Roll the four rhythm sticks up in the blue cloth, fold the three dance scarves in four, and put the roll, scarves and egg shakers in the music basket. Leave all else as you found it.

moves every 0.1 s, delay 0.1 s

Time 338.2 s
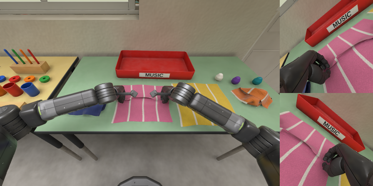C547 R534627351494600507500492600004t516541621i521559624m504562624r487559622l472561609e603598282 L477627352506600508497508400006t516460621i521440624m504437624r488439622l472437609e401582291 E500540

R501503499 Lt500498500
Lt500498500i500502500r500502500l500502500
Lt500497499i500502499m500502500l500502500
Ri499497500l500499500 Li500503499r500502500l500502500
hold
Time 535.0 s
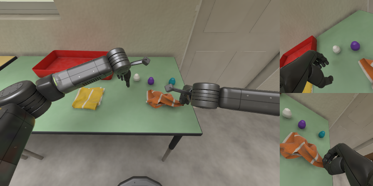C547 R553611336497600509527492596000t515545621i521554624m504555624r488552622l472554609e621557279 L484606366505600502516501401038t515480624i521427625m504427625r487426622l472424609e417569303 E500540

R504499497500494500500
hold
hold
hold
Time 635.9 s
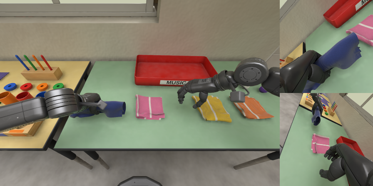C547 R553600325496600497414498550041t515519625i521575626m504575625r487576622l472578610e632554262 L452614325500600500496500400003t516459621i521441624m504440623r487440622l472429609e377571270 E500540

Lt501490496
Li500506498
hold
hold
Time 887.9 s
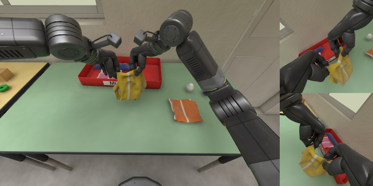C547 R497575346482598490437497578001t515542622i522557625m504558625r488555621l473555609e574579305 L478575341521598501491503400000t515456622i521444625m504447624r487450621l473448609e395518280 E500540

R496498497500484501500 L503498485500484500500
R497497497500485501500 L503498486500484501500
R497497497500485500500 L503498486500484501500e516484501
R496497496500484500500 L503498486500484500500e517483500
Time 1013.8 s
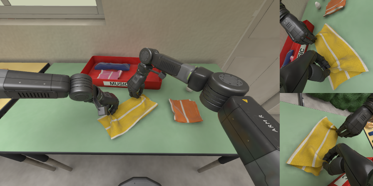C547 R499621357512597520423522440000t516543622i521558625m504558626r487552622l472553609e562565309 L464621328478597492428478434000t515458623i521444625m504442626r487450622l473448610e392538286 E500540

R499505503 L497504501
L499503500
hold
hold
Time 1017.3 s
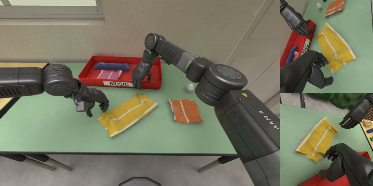C547 R507610366515597520423524441043t515517624i521576625m504576625r487576622l472578609e557559310 L454610322477597489428476435043t515482624i521424626m504424626r487424622l472422609e382534275 E500540

L501500499
hold
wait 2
R498504499 L498505495
R496508499 L496510491
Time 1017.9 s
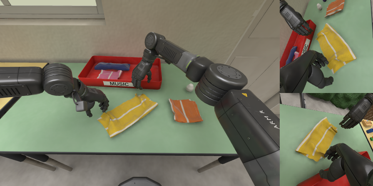C547 R507609366515597520423524441043t515517624i521576625m504576625r487576622l472578609e557558310 L454609322477597489428475435043t515482624i521424626m504424626r487423622l472422609e382534275 E500540

R495513498 L493515487
R494515499 L492517486e491513492
R495515499 L493517488e490519493
R496514499 L495516491
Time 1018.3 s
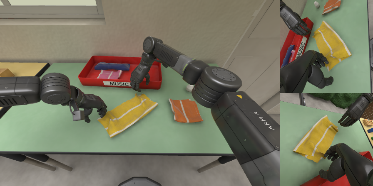C547 R505614366515597520423524441043t515517624i521576625m504576625r487576622l472578609e555560310 L451615317477597489428475435043t515482624i521424626m504424626r487423622l472422609e379537272 E500540

R499511499 L498513495
R500510499 L500511497
R501509499 L501510498
R500509499 L500509499
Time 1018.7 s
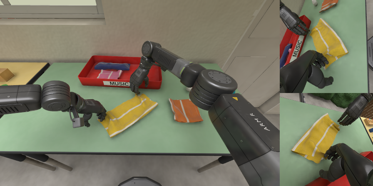C547 R504619366515597520423524441043t515517624i521576625m504576625r487576622l472578609e553563309 L450620315477597489428475435043t515482624i521424626m504424626r487423622l472422609e378542271 E500540

R500506499 L500507499
R500503499 L501504500
R501501499
hold
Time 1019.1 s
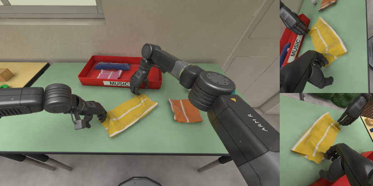C547 R504621366515597520423524441043t515517624i521576625m504576625r487576622l472578609e553564309 L450622315477597489428475435043t515482624i521424626m504424626r487423622l472422609e378543272 E500540

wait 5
R501499499
hold
hold
hold
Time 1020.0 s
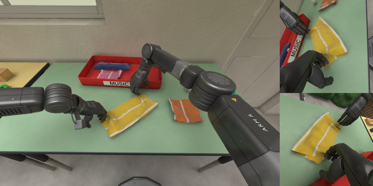C547 R504621366515597520423524441043t515517624i521576625m504576625r487576622l472578609e553564309 L450622315477597489428475435043t515482624i521424626m504424626r487423622l472422609e378543272 E500540

R501502499 L500502499
R501503499
R501505499 L500503498
R500506500 L501504498
R500507499 L501505499
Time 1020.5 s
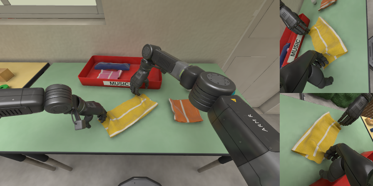C547 R504622366515597520423524441043t515517624i521576625m504576625r487576622l472578609e553565309 L450623315477597489428476435043t515482624i521424626m504424626r487423622l472422609e378544272 E500540

R500506499 L500505499
R501506499 L500504499
R501506500 L500504499
R500505499 L501503499
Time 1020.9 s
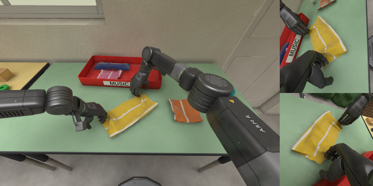C547 R504625366515597520423524441043t515517624i521576625m504576625r487576622l472578609e552566309 L450625315477597489428475435043t515482624i521424626m504424626r487423622l472422609e378545272 E500540

R500503499 L501503499
R500502499
hold
hold
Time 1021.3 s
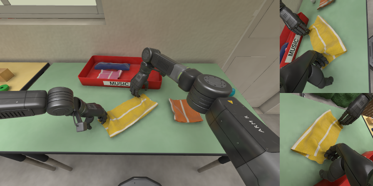C547 R504626366515597520423524441043t515517624i521576625m504576625r487576622l472578609e552567309 L450626315477597489428475435043t515482624i521424626m504424626r487423622l472422609e378545272 E500540

hold
hold
hold
R501501499
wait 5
R501501500
hold
hold
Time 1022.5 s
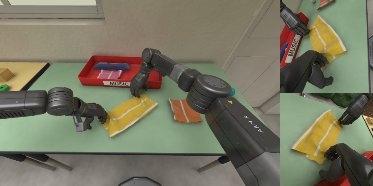C547 R504626366515597520423524441043t515517624i521576625m504576625r487576622l472578609e552567309 L450626315477597489428475435043t515482624i521424626m504424626r487423622l472422609e378545272 E500540

hold
L500501499
Ri499501500
L500502499
R501501499 L500503499
hold
Li500499500
R500502500
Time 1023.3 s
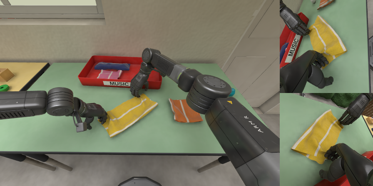C547 R504626366515597520423524441043t515517624i520576625m504576625r487576622l472578609e552567309 L450626315477597490428476435043t515482624i521425625m504424626r487423622l472422609e378545272 E500540

Ri501501500
hold
Li500498500
R501501499
hold
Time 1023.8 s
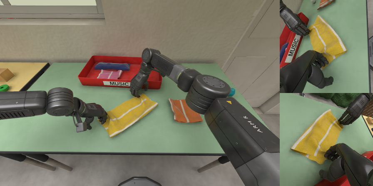C547 R504626366515597520423524441043t515517624i521575625m504576625r487576622l472578609e551567309 L450626315477597490428476435043t515482624i521424625m504424626r487423622l472422609e378545272 E500540

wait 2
Ri500502501 L500503499
hold
L499504498
hold
Li500497501
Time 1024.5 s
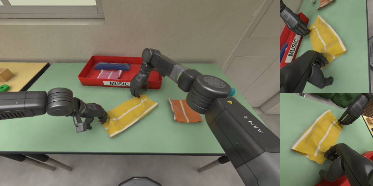C547 R504626366515597520423524441043t515517624i521576626m504576625r487576622l472578609e552567309 L450626315477597490428476435043t515482624i521424625m504424626r487423622l472422609e378545272 E500540

hold
Ri501503500
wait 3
L498504497
L497504496
Ri500502500 L496504496
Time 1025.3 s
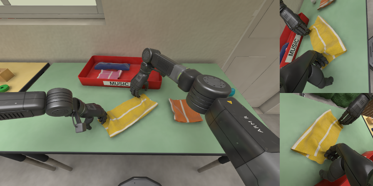C547 R504626366515597520423524441044t515517624i521576625m504576625r487576622l472578609e552567309 L450626315478597490428477435044t515482624i521423625m504424626r487423622l472422609e377546271 E500540

L496504496
L496503496
L496503496
L496503496i501499500
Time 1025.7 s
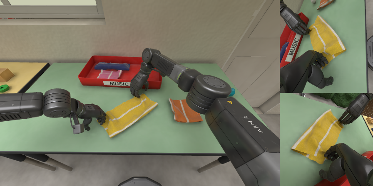C547 R504626366515597520423524441044t515517624i521576625m504576625r487576622l472578609e552567309 L449626314478597490428477435044t515482624i521423626m504424626r487423622l472422609e376546270 E500540

L496503496
L496503496499500501500i501500500
Ri500502500 L497503496
L497503496i500501500
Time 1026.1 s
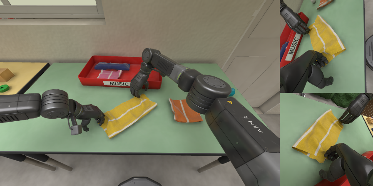C547 R504626366515597520423524441044t515517624i521576625m504576625r487576622l472578609e552567309 L447626313478597490428476435045t515482624i521422625m504424626r487423622l472422609e375546269 E500540

L497503496i500502500
hold
Li500503500
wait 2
Ri500500501 Li500503500
Ri500499501 Li500503500
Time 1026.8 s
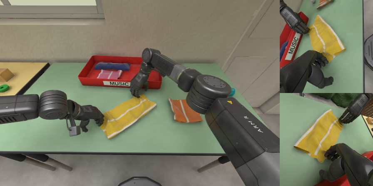C547 R504626366515597520423524440044t515517624i521577626m504576625r487576622l472578609e552567309 L447626312478597489428476435044t515483624i521423625m504424626r487423622l472422609e375546267 E500540

hold
Li500503500
Ri500499500
L499504499i500504500
hold
Ri500499499 L499504498
L499505498
Li499502500
hold
Li500500501
Li500499501
Li500498501
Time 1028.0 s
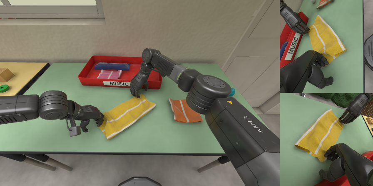C547 R504626366515597520423524441044t515517624i521576625m504576625r487576622l472578609e552567309 L447626312478597490428477435042t515483624i521427626m504424626r487423622l472422609e375547268 E500540

Li500497500
hold
Rt500502500i500498501m500498500r500498500l500499500 Li501496500
R501501500t500503500i500499501m500499500r500495500l500495500
R501502501t500508499i500497500m500498499r500495500
R501502501t500501500i500499500m500499500r500498500l500498500 L499505498i501496501
Rt500501500i500497500m500498500 Li500495501
R501501500t500501500i500498500m500499500r500497500l500497500
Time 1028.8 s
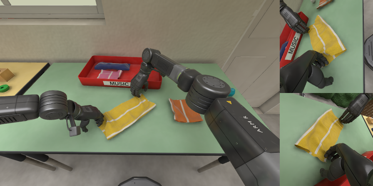C547 R504626367515597520423524440036t515523624i521574625m504574625r487572622l472574609e551567309 L446626312478597490428476435043t515483624i521426625m504424626r487423622l472422609e375547267 E500540

Rt500500501m500499500r500498500l500499500
R502502500t500501500r500496500l500496500 Li501494501
Rt500505499i500496499m500498500r500497500l500497500
Rt500501500i500500501m500500501r501500500l500499500
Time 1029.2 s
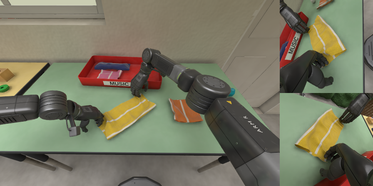C547 R505626367515597520423524441035t515522624i521572625m504573625r487569622l472572609e551567309 L446626312478597490428477435043t515483624i521426625m504424626r487423622l472422609e375547267 E500540

Rt500505499i500498500m500499500r500499500l500499500
Rt500499500i500500501m500499500r500503500l500502500 Li501493501
Rt500503500i500498500m500498500r500497500l500497500
R501501501t500499501m500498500r500499500l500500499
R501502501t500501500r500496500l500497500 Li501492501
